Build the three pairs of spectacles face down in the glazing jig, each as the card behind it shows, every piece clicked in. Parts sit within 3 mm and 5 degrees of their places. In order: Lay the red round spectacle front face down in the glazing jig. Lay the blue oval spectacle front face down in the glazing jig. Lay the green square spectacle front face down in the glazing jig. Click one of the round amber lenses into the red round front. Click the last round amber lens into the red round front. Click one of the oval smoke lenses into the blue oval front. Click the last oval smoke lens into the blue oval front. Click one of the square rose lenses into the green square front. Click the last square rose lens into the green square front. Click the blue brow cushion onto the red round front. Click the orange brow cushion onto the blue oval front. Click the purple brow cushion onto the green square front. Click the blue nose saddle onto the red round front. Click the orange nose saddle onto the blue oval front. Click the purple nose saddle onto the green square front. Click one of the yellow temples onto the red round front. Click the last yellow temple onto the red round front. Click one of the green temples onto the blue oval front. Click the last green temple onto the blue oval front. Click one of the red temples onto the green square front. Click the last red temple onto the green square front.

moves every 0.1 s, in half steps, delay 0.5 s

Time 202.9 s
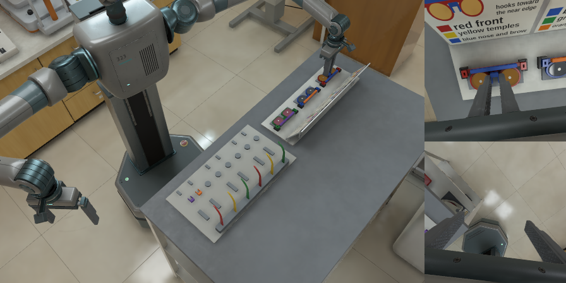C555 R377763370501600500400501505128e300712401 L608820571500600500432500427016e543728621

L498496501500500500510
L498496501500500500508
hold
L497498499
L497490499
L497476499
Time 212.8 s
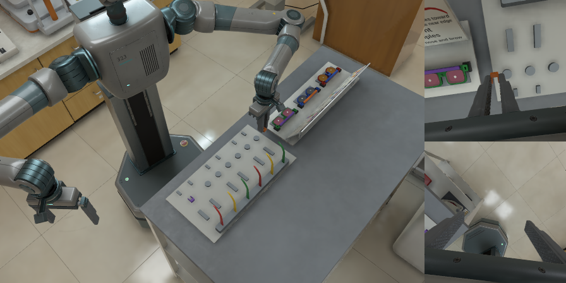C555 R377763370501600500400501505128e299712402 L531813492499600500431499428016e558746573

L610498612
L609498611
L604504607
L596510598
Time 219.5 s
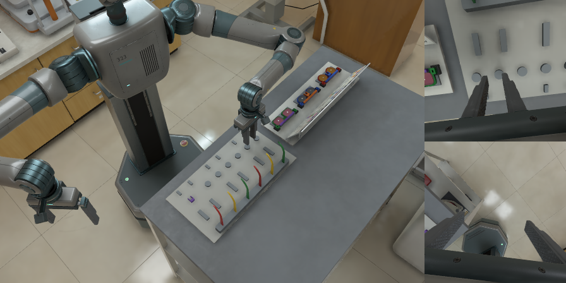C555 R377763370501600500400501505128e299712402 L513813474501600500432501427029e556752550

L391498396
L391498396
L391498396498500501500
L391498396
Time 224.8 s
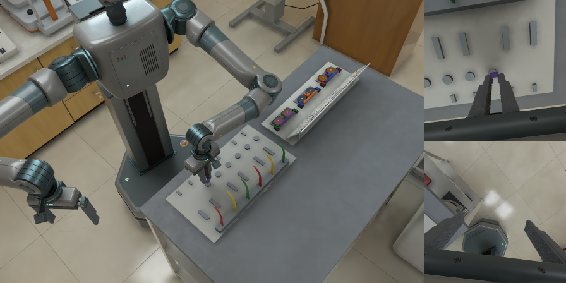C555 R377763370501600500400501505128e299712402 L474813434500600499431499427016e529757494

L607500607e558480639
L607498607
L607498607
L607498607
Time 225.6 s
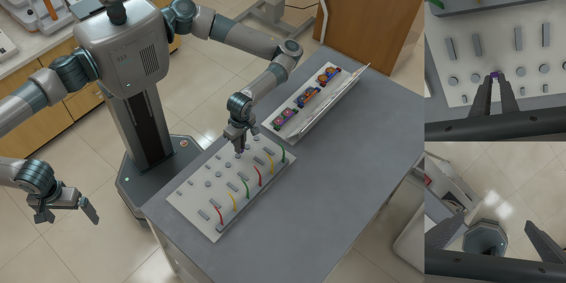C555 R377763370501600500400501505128e299712402 L507813467500600500431500427016e553755535

L605500608
L604500607
L601504602501500497500
L593510593
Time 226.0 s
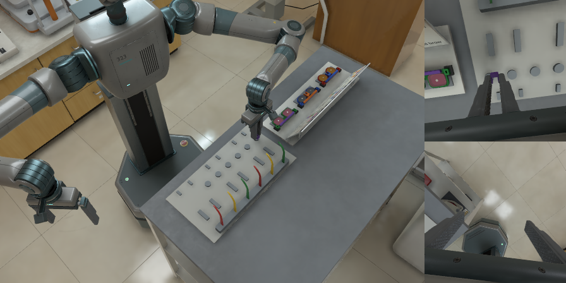C555 R377763370501600500400501505128e299712402 L526813485500600500431500427016e558749564

L572520572
L550524551
L527522530500500500500
L511512514
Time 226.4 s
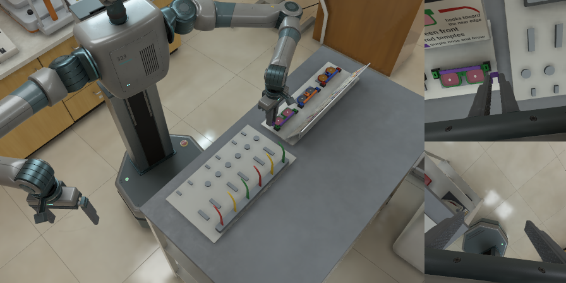C555 R377763370501600500400501505128e299712402 L542813501499600500431500427016e557744585

hold
hold
hold
hold
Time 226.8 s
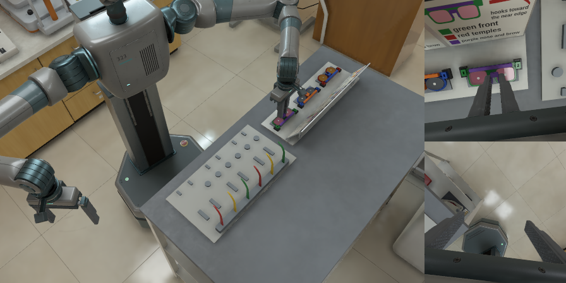C555 R377763370501600500400501505128e299712402 L551816510500600500431500427016e555741594

hold
hold
L497498499
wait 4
L497502502
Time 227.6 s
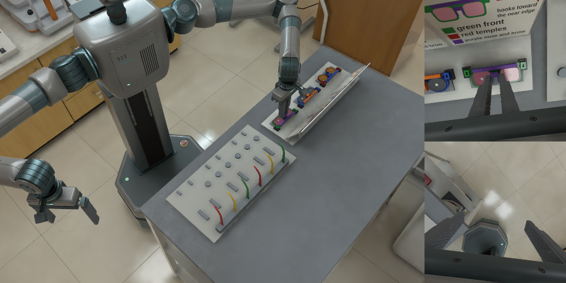C555 R377763370501600500400501505128e299712402 L552818511500600500431500427016e554741596

hold
L495504503
L498504504e502496499
L499506503
L499508503
L498510501
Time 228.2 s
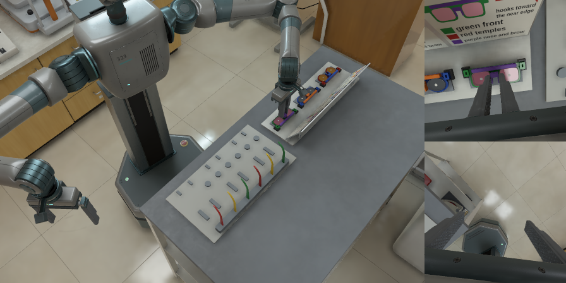C555 R377763370501600500400501505128e299712402 L552818511500600500431500427016e554741596

L498512501
L498514501
L498514501
L498516501
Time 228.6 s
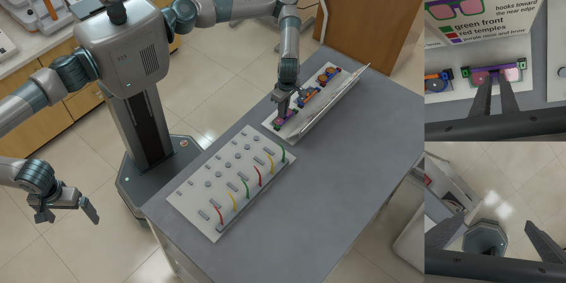C555 R377763370501600500400501505128e299712402 L552819511500600500431500427016e554741596

L498512501
L498506501
L498500501
L498498501
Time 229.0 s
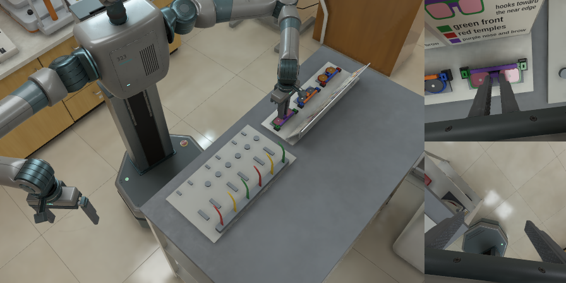C555 R377763370501600500400501505128e299712402 L552820511500600500431500427016e554741596

hold
hold
hold
L499498503499500498510
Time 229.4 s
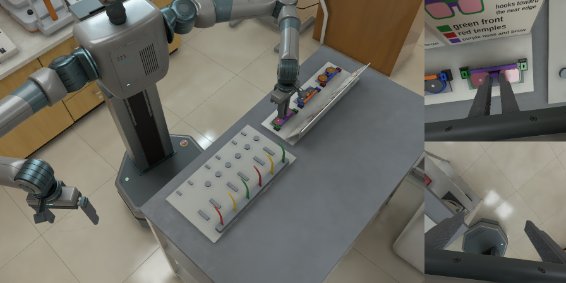C555 R377763370501600500400501505128e300712401 L552820511500600500431500427016e554741596

L499498503499500498508
hold
hold
L498490501
L498476501
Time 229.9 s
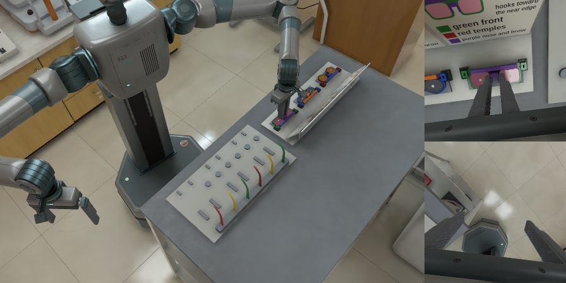C555 R377763370501600500400501505128e299712402 L552820511500600500431500427016e554741596

L491464487
L481458462
L465464430
L449474402
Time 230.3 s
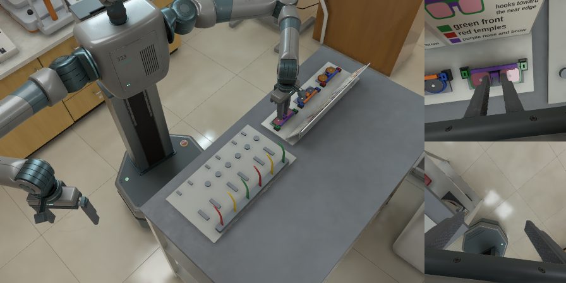C555 R377763370501600500400501505128e299712402 L552820511500600500431500427024e554741596

L440484380e522530367
L433492369
L431496366
L428498365
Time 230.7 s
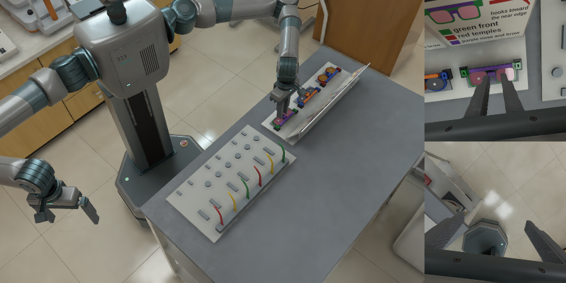C555 R377763370501600500400501505128e299712402 L549814507501600500431500427024e555741592

L430498364
L430498364
L436498367498500501500
L448498370e471508357
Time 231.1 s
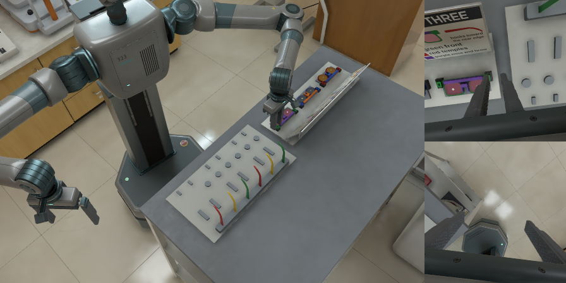C555 R377763370501600500400500505128e300712402 L541813490500600500431500427024e558745577

L464502388e470508382
L480512413e474506412
L492514446
L499512472
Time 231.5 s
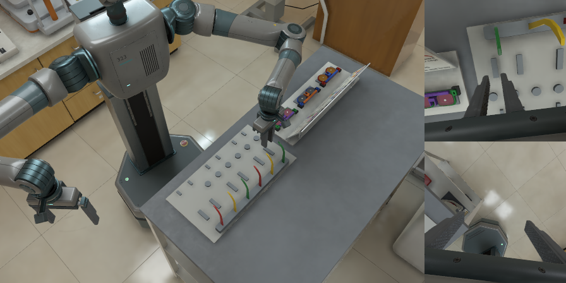C555 R377763370501600500400501505128e299712402 L529813466500600500431501427024e556751547

hold
hold
L499500503500500500500
hold
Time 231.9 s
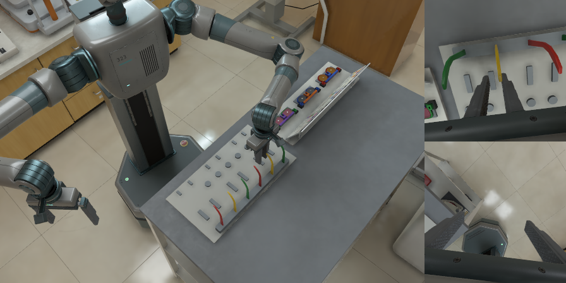C555 R377763370501600500400501505128e299712402 L525814451500600501431500427024e552752531

hold
L510502494499500498500
L520506483496500498500
L534510468495500496500
L543510460
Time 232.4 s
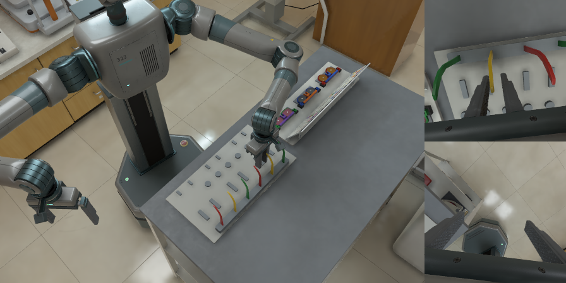C555 R377763370501600500400501505128e299712402 L525815449500600500431500427024e552752530

L547508458
L542506461
L532504472
L521502484
